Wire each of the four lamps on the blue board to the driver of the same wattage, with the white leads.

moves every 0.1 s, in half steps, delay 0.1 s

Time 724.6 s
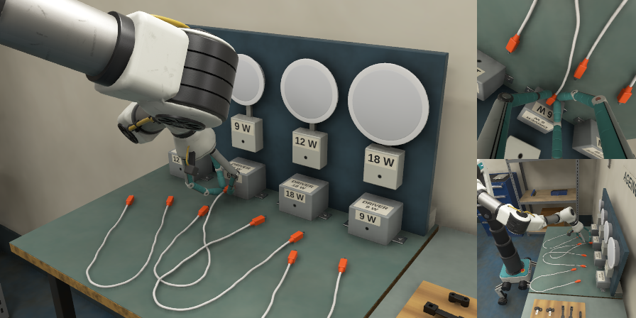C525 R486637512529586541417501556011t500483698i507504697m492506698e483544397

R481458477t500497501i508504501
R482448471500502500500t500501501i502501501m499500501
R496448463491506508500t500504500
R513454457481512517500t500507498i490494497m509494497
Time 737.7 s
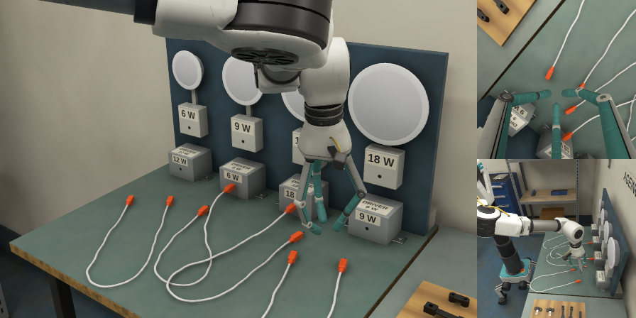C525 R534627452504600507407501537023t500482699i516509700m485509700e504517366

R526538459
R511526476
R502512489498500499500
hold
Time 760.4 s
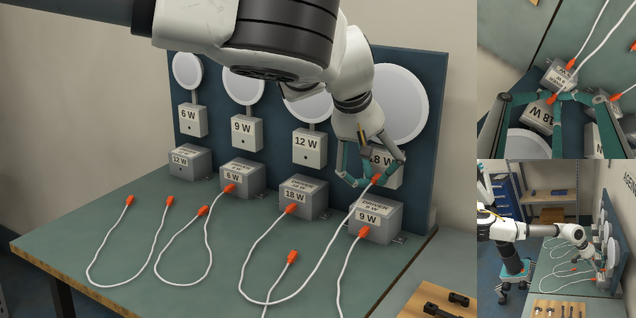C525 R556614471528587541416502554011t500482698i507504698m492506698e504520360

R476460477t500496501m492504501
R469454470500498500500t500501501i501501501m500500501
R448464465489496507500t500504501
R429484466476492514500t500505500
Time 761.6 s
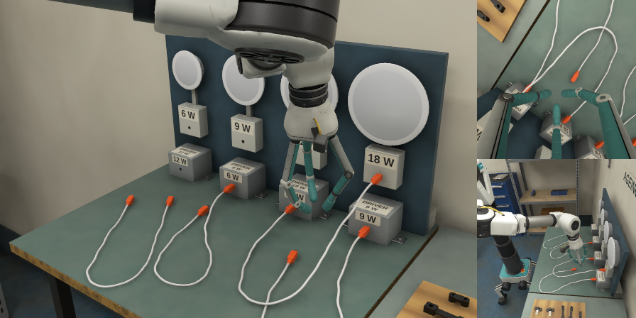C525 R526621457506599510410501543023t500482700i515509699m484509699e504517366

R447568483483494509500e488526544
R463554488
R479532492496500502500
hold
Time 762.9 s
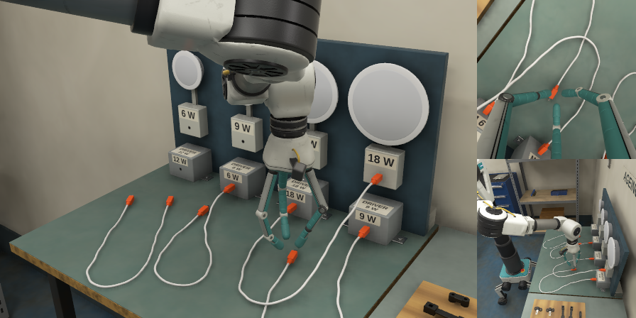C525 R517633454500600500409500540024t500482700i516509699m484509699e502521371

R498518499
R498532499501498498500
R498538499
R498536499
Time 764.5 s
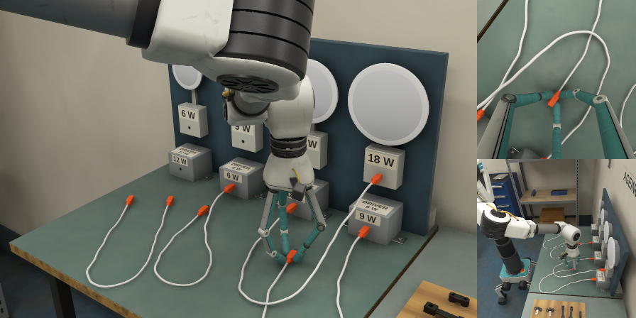C525 R517642454500600500408500540014t500487699i511507699m488508699e501525373

R496498491529500487500t500505499m504496499
R492500486541500482500i497496499
R492500486546500480500i498496499
R490502485549500480500
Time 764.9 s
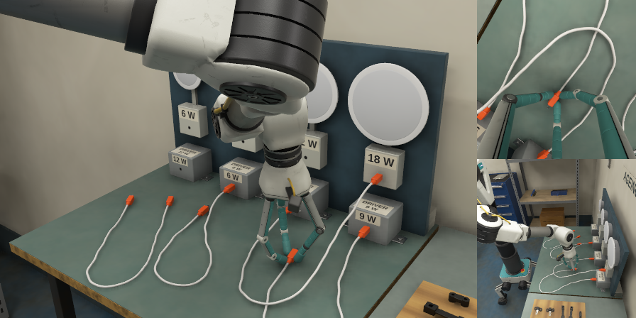C525 R517642453509598518408501540013t500487700i510507699m489508699e502525360

R491504488549500480500
R491504488550498481500
R490506490551498479500i501496500m502496498
R488506489551498479500
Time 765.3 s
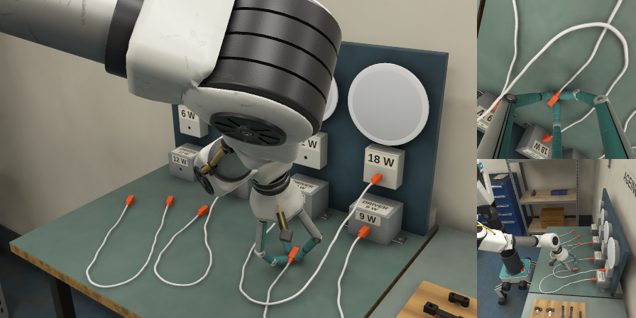C525 R518642453520588543408501540012t500487700i509507698m490507699e501529344

R486508488548498481500
R488506489533498487500
R492506491520498493500
Rt500506498m501497500
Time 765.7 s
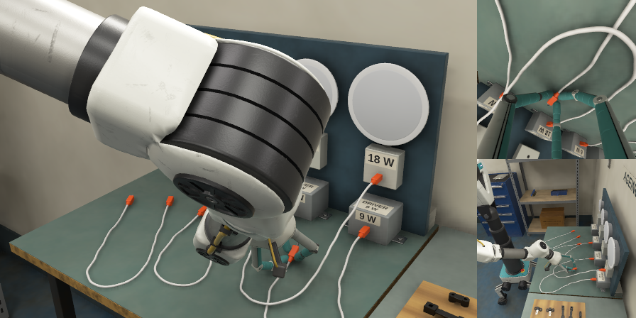C525 R517641453526575560408500540011t500486700i507506697m490506698e497536334

hold
Ri504498502m501497500
hold
hold
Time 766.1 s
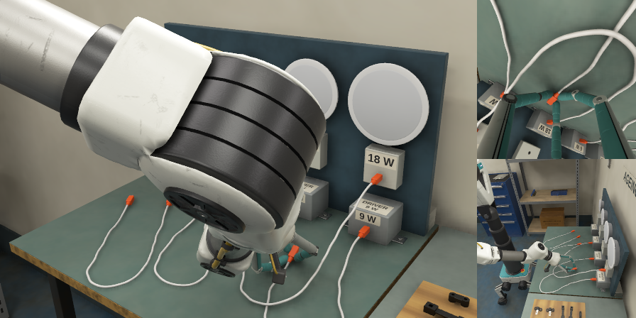C525 R517642453526574562408500540011t500486700i507506697m489506699e496537333

R496486502t500513495i501494500m507493497
R494468506498502499500t500520492i493490496m515488492
R486440524495504501500t500523491i487486493m519485490
R476418546491506504500i485484492m517484491
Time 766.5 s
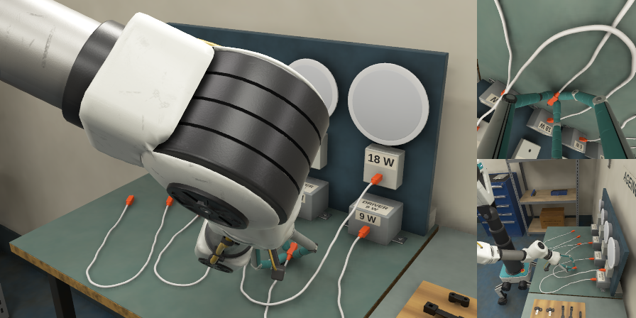C525 R516638454527575561408500540008t500488699i507506698m493506698e497535334

R462408570486508508500t500521492i486484492m515484492
R451410589482510511500t500515494i495489496m506489496
R438420603480512511500
R433434612477512512500t500517494i494488496m507488496e509496628
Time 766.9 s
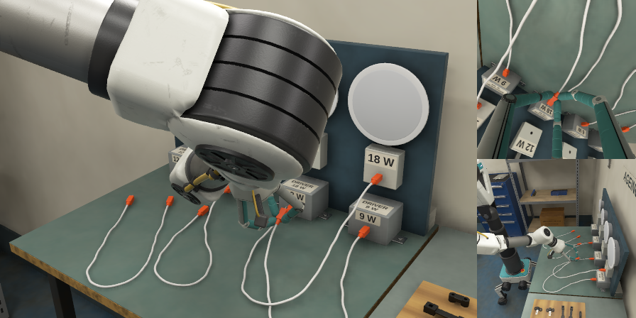C525 R510624467526580554411499545008t500487699i507505698m493506697e500531345

R428448620477512512500t500519493i495489497m505488496e499502645
R430460626478512510500t500518494
R429468627478512510500t500517494
R429470627480512511500
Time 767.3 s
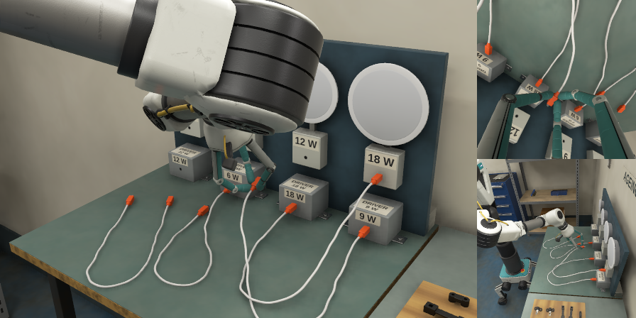C525 R499618486524588542414499551008t500487699i508505698m493506697e499532369

R430470628480512511500t500518494i496489497m504488497
R436474627481512510500
R455478617483510509500
R477484604487508506500
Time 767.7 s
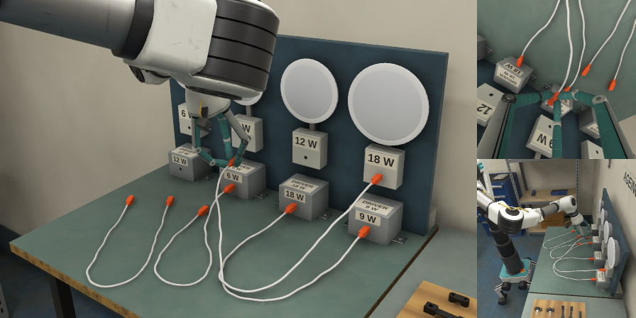C525 R490615503521593531417500556008t500487699i508505698m493506698e493532389

R500490581
R513494558
R513496533
hold
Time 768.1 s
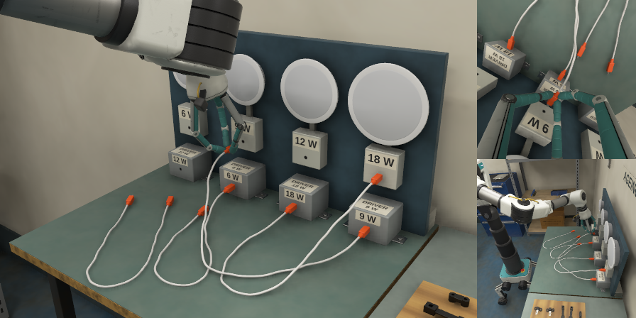C525 R490614517519595526419500558008t500487699i508505698m493506698e484531407

hold
hold
hold
hold
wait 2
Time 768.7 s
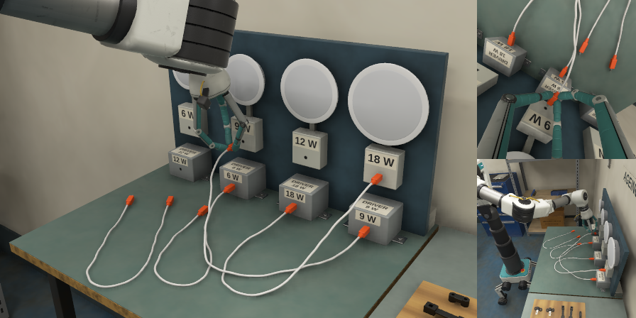C525 R491614517520594527419500558008t500487699i508505698m493506698e483531407

hold
R496498500
Rt500518493m503488497
hold
R498498499
Re501494503
hold
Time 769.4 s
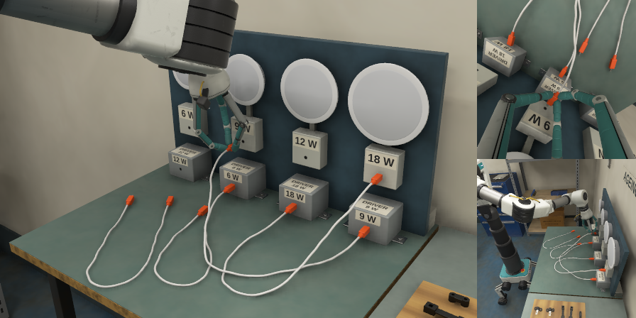C525 R490614518520594527419500558008t500487699i508505698m493506698e483531407

R499496502
R501498503500498500500
R503500506500494500500
R505500507500492500500
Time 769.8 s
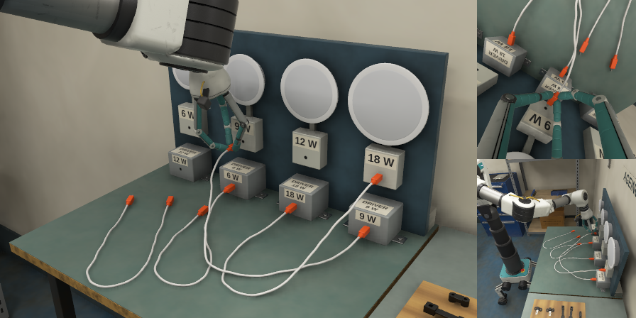C525 R491614518519594527418500558008t500487699i508505698m493506698e483530408

R507500508
R505498507500496500500
R503498506503498499500
R502496504505498496500
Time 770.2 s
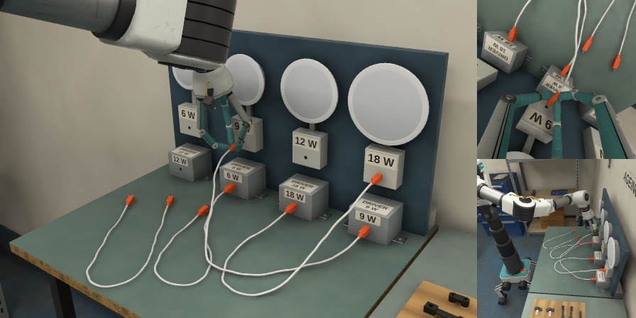C525 R492615519518594527417500555008t500487699i508505698m493506698e483530409

R501496503508500493500
R501496503509500492500
R499496502509500492500i495488496m504487496
R499496502t500521492i492486495m506485495
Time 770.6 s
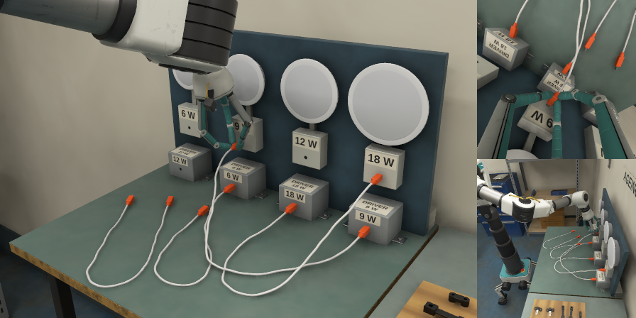C525 R493615520521593530416501555008t500487699i508505698m493506698e483531407

Rt500522491i490484494m508484494
Rt500523491i489483493m509483494
hold
Ri490484493m508483494
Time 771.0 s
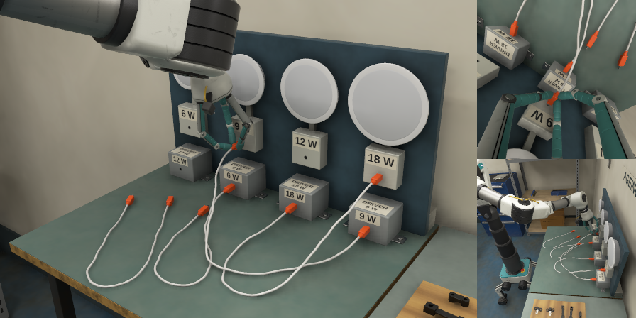C525 R493615520523592533416501555007t500487699i508504698m493505698e484531406

Rt500532485i485481490m513480491
R501492503504500498500t500543477i470473480m527472481
R501492503505500496500t500547474i466471477m531470477
R501492505t500542478i467470477m531469477
R505492507t500541479i468469477m531468477
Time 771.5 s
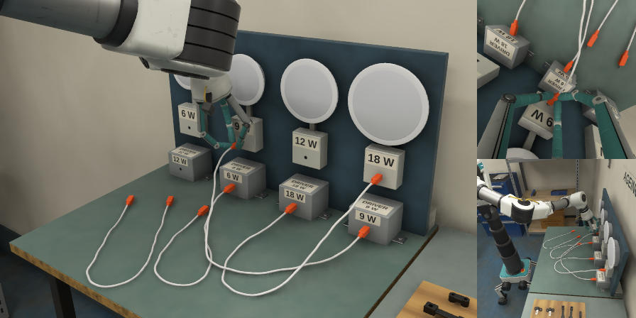C525 R493615520523591534416501555006t500489698i506506697m494506697e484531406

R507490511
R508490514
R510490515i469468478m529468478
R510490515
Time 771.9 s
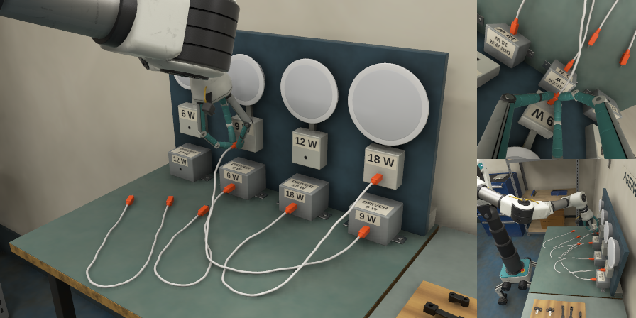C525 R493614521524591534416501555005t500488698i506505697m495506697e484532406

R506490513503500499500
R506490510i469469478m527468478
R501492505
R500494500m526468479
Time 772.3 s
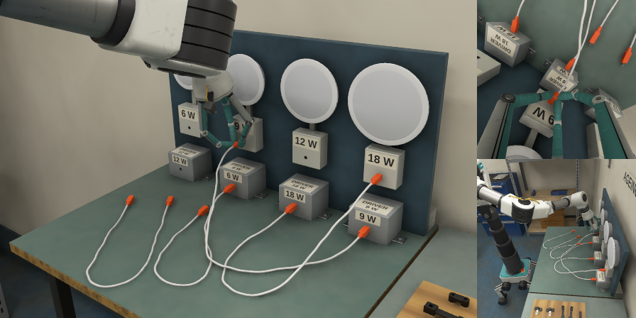C525 R494614522524591534416501555005t500487698i507504697m496505697e483531407

R497494498
R494494494i470470479m525467479
hold
hold
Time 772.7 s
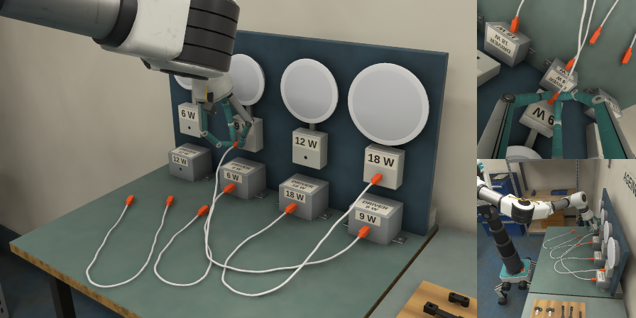C525 R494614522524591535416501555005t500487698i506504697m495505697e484532406

Ri472470480m525467479
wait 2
R497496498t500543478m524466479
hold
Ri473469480m524466480
hold
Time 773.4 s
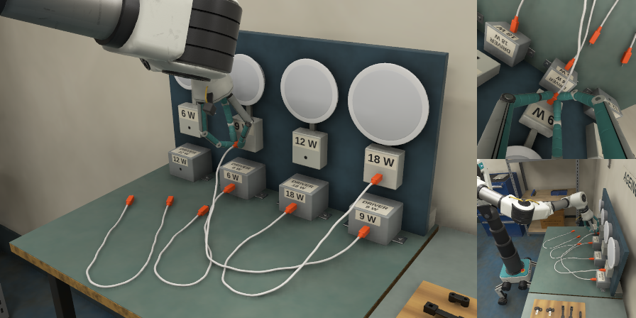C525 R493614522524591535416501555005t500487698i506504697m495505697e484532406

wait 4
R496496495505500496500t500531486i480479487m519477487
R495496493509500492500t500509497i494493497m505493497
R493496492513500489500t500499500i501500500m499500500
R492496491514500487500t500499500i501500500m499500500
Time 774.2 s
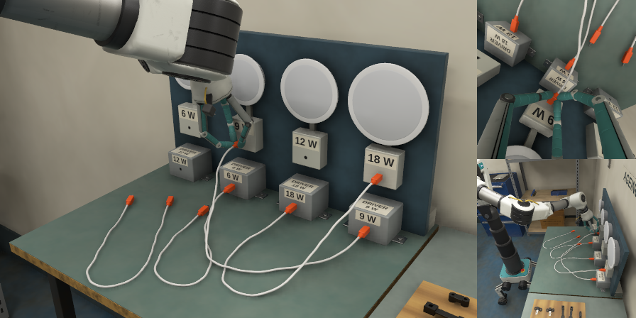C525 R493614521526589537416501555007t500486698i506504697m494505698e485533403

R490496490514500487500t500499500i502500500m498500500
R489494487514500487500t500499500i502500500m498500500
R486486485512500491500t500495500i507503501m493503500
R483476481t500494500i510505501m490504500
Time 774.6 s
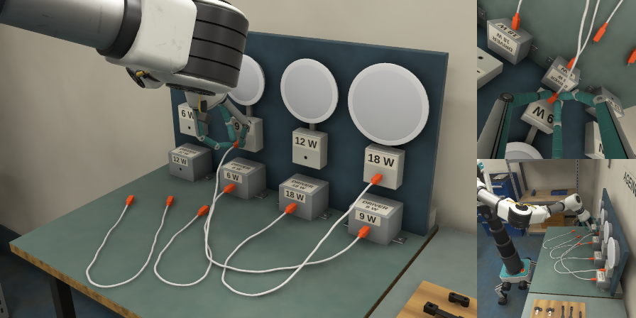C525 R493614520532584544416503555012t500483699i509506697m491507698e487536399

R476460477t500496501i508504502m492503501
R465452473500498500500t500502501i502501501m497500501
R441464475489490503500t500504499i494497499m505497499
R417486480479482509500t500515495i479488493m520488493
